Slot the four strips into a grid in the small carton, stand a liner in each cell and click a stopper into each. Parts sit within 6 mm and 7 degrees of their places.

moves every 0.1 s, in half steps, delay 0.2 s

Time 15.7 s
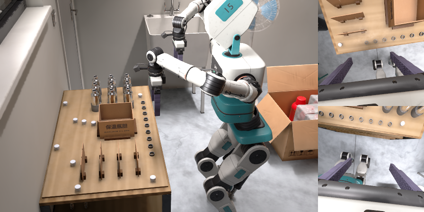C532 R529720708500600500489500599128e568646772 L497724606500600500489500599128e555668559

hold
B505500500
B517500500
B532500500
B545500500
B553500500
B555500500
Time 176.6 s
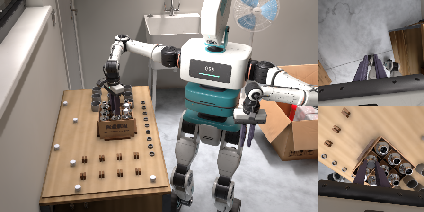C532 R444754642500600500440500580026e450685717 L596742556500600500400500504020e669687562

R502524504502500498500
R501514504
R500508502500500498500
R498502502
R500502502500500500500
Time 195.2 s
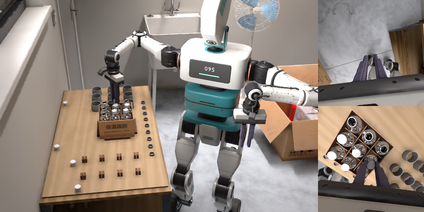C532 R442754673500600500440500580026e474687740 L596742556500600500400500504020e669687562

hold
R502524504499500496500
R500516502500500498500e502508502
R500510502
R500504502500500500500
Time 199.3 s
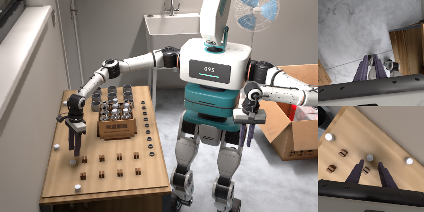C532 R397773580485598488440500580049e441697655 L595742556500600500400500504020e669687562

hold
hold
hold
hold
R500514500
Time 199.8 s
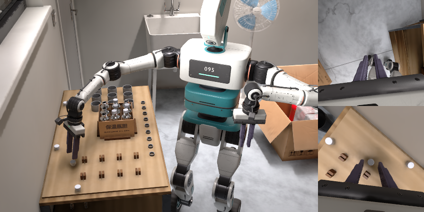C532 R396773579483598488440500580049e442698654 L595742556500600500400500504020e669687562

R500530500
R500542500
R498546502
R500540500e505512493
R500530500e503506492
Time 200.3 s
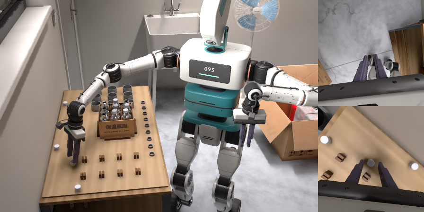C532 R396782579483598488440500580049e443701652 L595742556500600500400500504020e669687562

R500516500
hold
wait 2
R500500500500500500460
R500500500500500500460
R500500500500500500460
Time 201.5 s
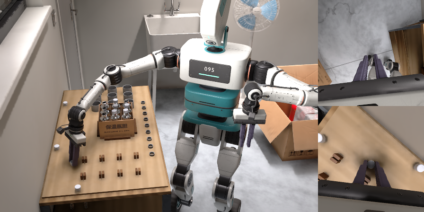C532 R396786579483598488440500580026e443702651 L595742556500600500400500504020e669687562

R501446506
R505428511
R509416525
R515412538
R518412548
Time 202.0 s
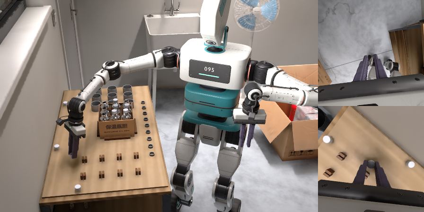C532 R398768583483598487440500580026e440696658 L595742556500600500400500504020e669687562

R521414552
R523418557e494470565
R527428567e497476571
R532442579e504486578
R535460586e509494586
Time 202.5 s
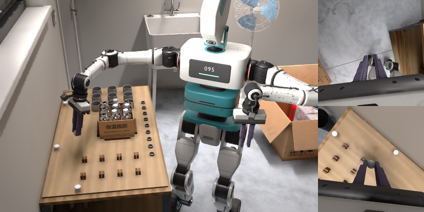C532 R404746600482598487440500580026e438688677 L595743556500600500400500504020e669687562

R538474592e516494591
R538488596
R539498598
R539504598
R539504598e542504591
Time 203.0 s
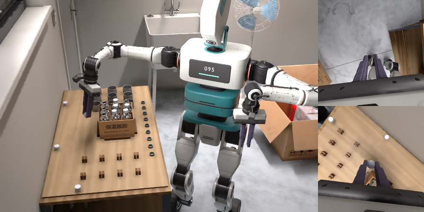C532 R415741625482598487440500580026e443687703 L595742556500600500400500504020e669687562

R541504598e550506590
R538508596e555506586
R536514590e564508576
R529518573
R520516550
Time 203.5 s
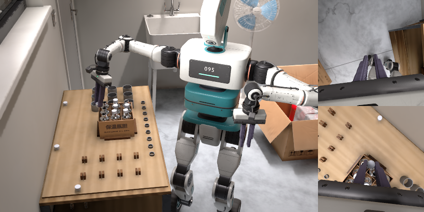C532 R425743651483598487440500580026e459688728 L595742556500600500400500504020e669687562

R512510529
R505504511
hold
hold
R500512502
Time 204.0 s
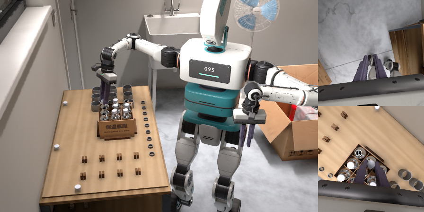C532 R427745656483598488440500580026e465689734 L595742556500600500400500504020e669687562

R500524502
R500530502
R500532502
R500532500500500498500
R502530500
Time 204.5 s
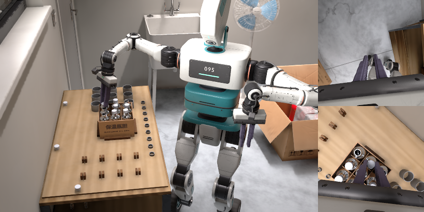C532 R427752656484598488440500580026e466688734 L595742556500600500400500504020e669687562

R502528500500500498500e498504498
R504536503501500496500e496504499
R503536506e496502497
Re496502497
R503526506
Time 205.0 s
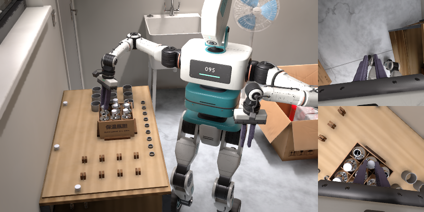C532 R427754656483598487440500580026e466688735 L596742556500600500400500504020e669687562

R502518504503500496500
R501510504504500498500
R501504504
hold
R500504502502500500500
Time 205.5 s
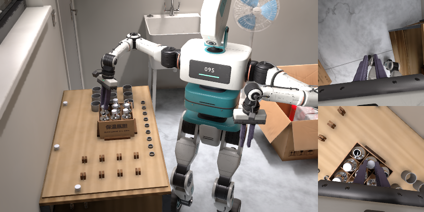C532 R427753656483598487440500580026e466688735 L595743556500600500400500504020e669687562

hold
hold
R500500500500500500500
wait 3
R500500500500500500523
hold
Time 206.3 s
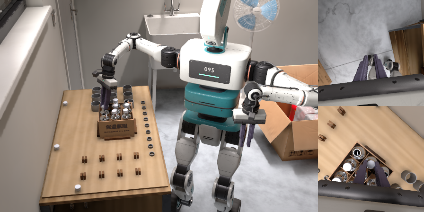C532 R427753656483598487440500580026e466688735 L595742556500600500400500504020e669687562

hold
hold
hold
hold
hold
R500488502502500500500
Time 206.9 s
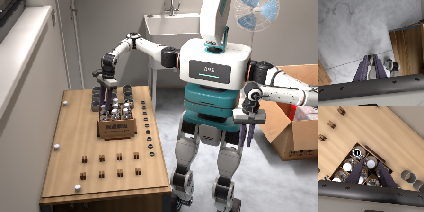C532 R427753656483598487440500580049e466688735 L595742556500600500400500504020e669687562

R500470502
R494456497
R484448488500498500500
R464464472498496500500
R444488455496494502500
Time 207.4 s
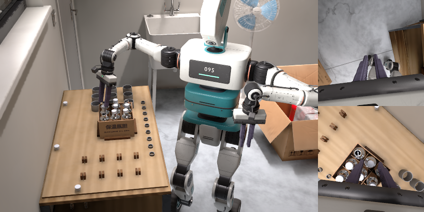C532 R425743654483598487439500579049e464688733 L595742556500600500400500504020e669687562

R433516446497492504500
R428534445497490504500e458504453
R428544445495490507500e462506452
R428546443495490507500e464504452
R428546445495492507500
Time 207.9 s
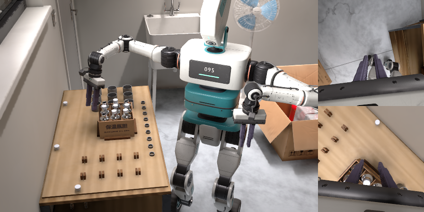C532 R406750640481597482433501574049e453688720 L595742556500600500400500504020e669687562

R428544445495492507500
R428546445495490507500
R426546443495490507500
R426546445495492507500
R428544445495492507500
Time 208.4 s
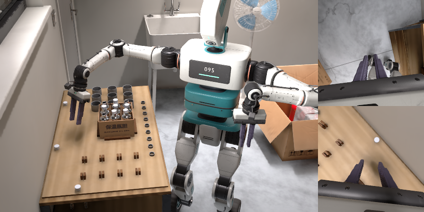C532 R386762624479595477426501568049e444689704 L595742556500600500400500504020e669687562

R431542448495492507500
R435540450495492505500
R449530460497494504500
R464520474499496504500
R480510488499498504500
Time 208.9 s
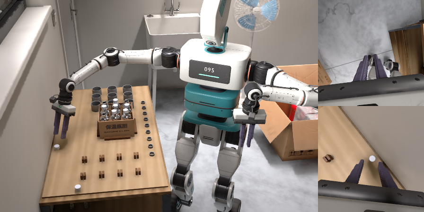C532 R370772612478593472422501562049e439693683 L595742556500600500400500504020e669687562

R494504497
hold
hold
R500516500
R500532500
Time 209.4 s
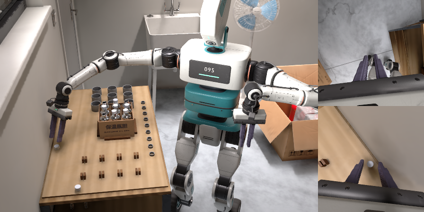C532 R369773611477593471422500562049e439694680 L595742556500600500400500504020e669687562

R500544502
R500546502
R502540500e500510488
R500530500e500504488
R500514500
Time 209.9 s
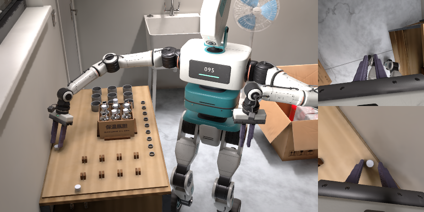C532 R369784611477593471422500562049e439698677 L595742556500600500400500504020e669687562

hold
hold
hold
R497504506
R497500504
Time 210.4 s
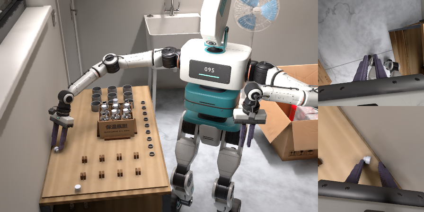C532 R370785610477593470421501562049e439698677 L595742556500600500400500504020e669687562

R497496504
R498492502
R498486500
R500484500
R500490500
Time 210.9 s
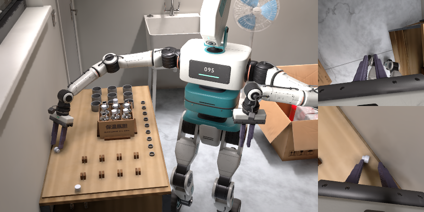C532 R369783611477593471422500562049e439697677 L595742556500600500400500504020e669687562

R500496500
hold
hold
R502500488500504500500
R503502477500508500500
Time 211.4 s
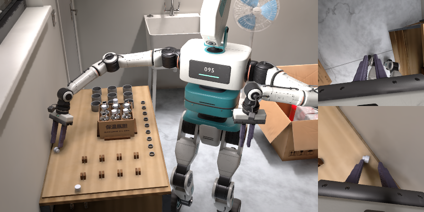C532 R369782611477593471422500562049e439696678 L595742556500600500400500504020e669687562

R504502471500508500500
R505504473500508500500
R503510479500506500500
R500518488500504500500
R501524496
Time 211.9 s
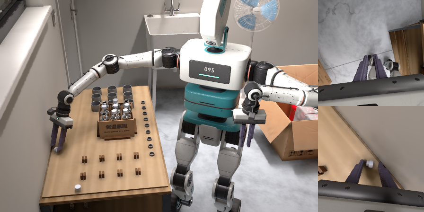C532 R370783604475593473426500568049e439697672 L595742556500600500400500504020e669687562

R502522500
R500512500
hold
hold
R500500500
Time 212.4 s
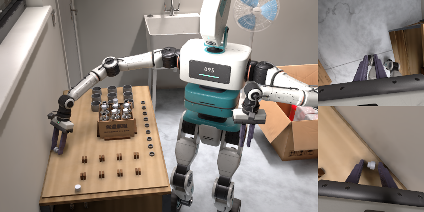C532 R370787604475593473427500568049e439699671 L595742556500600500400500504020e669687562

R500500500500500500460
R500500500500500500460
R500500500500500500460
hold
hold
R500500500500500500470
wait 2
R500496500
R500480500
R504464503500502498500
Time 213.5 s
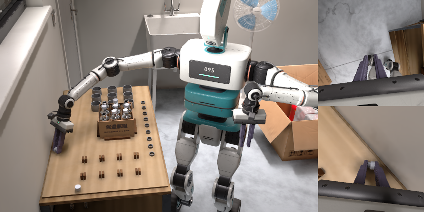C532 R370787604475593473427500568023e439699671 L595742556500600500400500504020e669687562

R518462512503508496500
R529468522507514491500
R544480531510520485500
R555494537514524480500
R559500539514526480500
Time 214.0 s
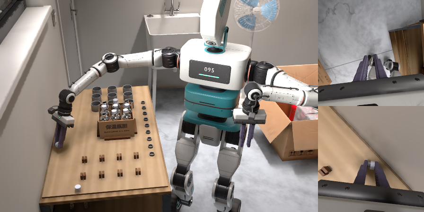C532 R375779607477595478432501573023e438694677 L595742556500600500400500504020e669687562

R559500539514526480500
R560502541514526480500
R559504539514526480500e499490510
R551510534512522482500
R540520525508516485500
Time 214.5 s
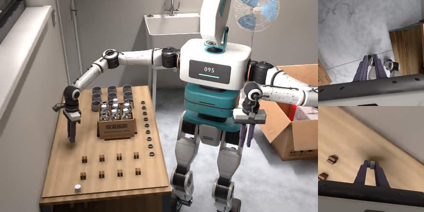C532 R393779619493600495455501589023e439692682 L595742556500600500400500504020e669687562

R524530515505510491500
R511532505503504496500
R502528502
R500522500500500500500
R500512500
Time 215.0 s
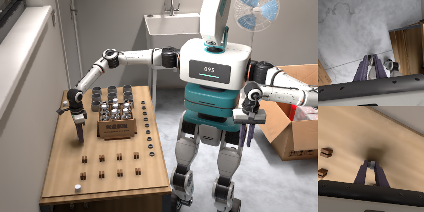C532 R399786623501600500463500593023e439694681 L595742556500600500400500504020e669687562

hold
hold
hold
R500500500500500500523
hold
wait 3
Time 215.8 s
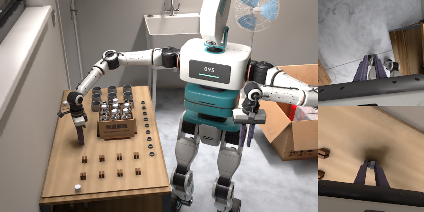C532 R399787623500600500463500593026e439694681 L595742556500600500400500504020e669687562

hold
R500490500
R500472500
R498464500498496500500
R498470500494490503500
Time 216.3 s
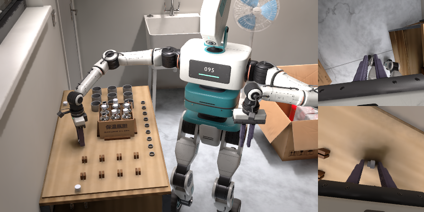C532 R399786623500600500463500593046e439693682 L595742556500600500400500504020e669687562

R498480500491484505500
R498484498487476506500
R498488498485472506500
R498492498485470506500
R498494498483468506500
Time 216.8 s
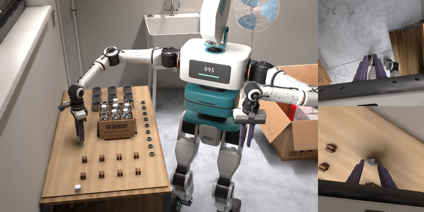C532 R398779623497599490447507584046e440691690 L595742556500600500400500504020e669687562

R498494498483468506500
R498494500483470506500
R498496498483470506500
R500496498483470506500
R500496500485470508500
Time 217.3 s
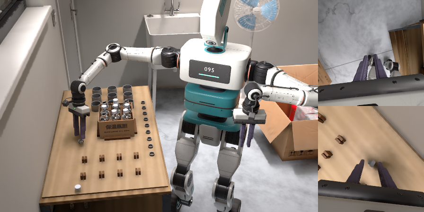C532 R398777622496597475426514566046e442690699 L595742556500600500400500504020e669687562

R498496500485470508500
R500496500483468506500
R500496500483468506500
R500496500483470506500
R502496500485470506500
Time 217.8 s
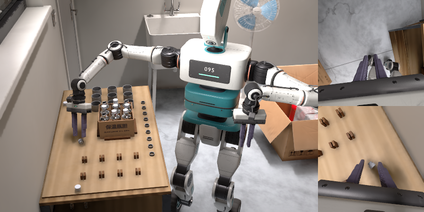C532 R397776622499591459409517539046e444689704 L595742556500600500400500504020e669687562

R502496500485468506500
R502498500483468508500
R500498502483468508500
R500496502483468506500
R502496500483468506500
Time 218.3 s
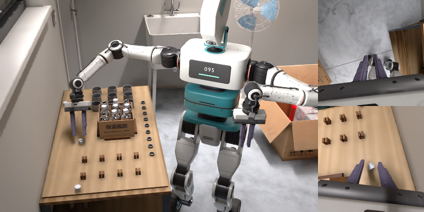C532 R398775622507584446401514508046e444690705 L595742556500600500400500504020e669687562

R504498501485470508500
R504496501483470508500
R502496502483470506500
R502498502485470506500
R502498500489476505500
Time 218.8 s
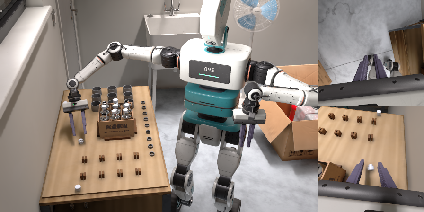C532 R398774623521574437403506475046e442691700 L595742556500600500400500504020e669687562

R502498500491484505500
R500498500494490503500
hold
R500500500
hold
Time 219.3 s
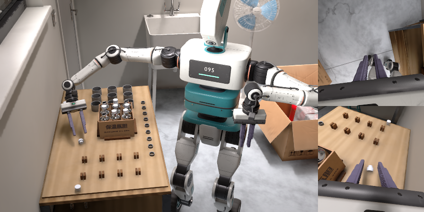C532 R399774623528571435408500461046e441693696 L595742556500600500400500504020e669687562

hold
R500518500
R500536498
R500544498
R500544500
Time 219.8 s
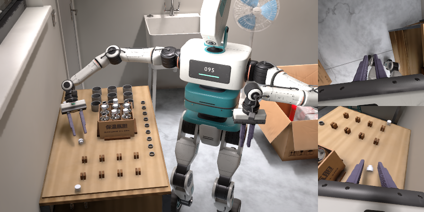C532 R399776623527571435408500461046e441695694 L595742556500600500400500504020e669687562

R500538500
R500530500
R500516500
hold
hold
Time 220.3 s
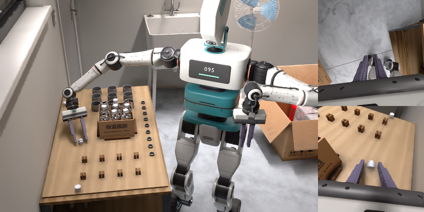C532 R399786622528571435408500461046e441701690 L595742556500600500400500504020e669687562

hold
R500500500500500500460
R500500500500500500460
R500500500500500500460
hold
R500500500500500500467
hold
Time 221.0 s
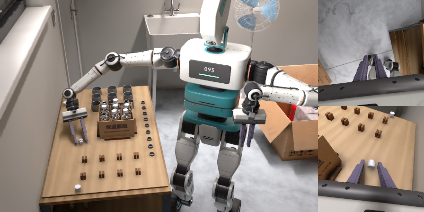C532 R399786622527571435408500461026e441701690 L595742556500600500400500504020e669687562

R500490500
R500472500
R500460500502498502500
R500460500507498505500
R502470500511496511500
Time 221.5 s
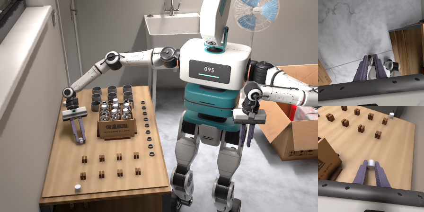C532 R399781622527571435408500461026e441698693 L595742556500600500400500504020e669687562

R502484500518492516500
R502492502525490519500
R500494502527490523500
R500496502527488523500
R500498502527488523500
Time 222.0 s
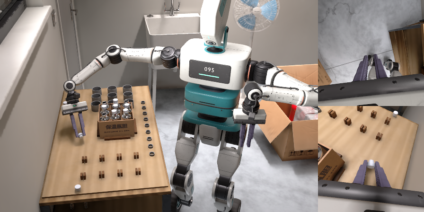C532 R399776623519586452411494454026e442692698 L595742556500600500400500504020e669687562

R500500502527490523500
R500498502527490525500
R500498502529490524500
R498500502529490522500
R498500502527488523500
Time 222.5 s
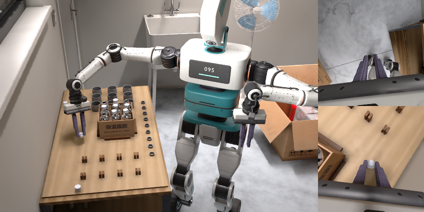C532 R399776623504597474418488444026e441691697 L595742556500600500400500504020e669687562

R498500502527488523500
R498500502527490523500
R498500500527490523500
R498502500527490523500
R498502500527490523500
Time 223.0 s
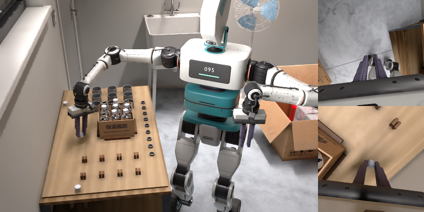C532 R399776623482598502428488432026e440693690 L595742556500600500400500504020e669687562

R498502502529490522500e497520460
R500502500529490522500
R498502500527490523500
R498502500527488525500
R500506500527488523500
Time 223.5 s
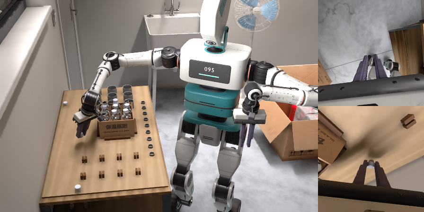C532 R398776623460589524437492423026e439698679 L595742556500600500400500504020e669687562

R500508498527490523500
R498512498523492519500
R500518498516494514500
R500526500509496509500
R500528500504498503500
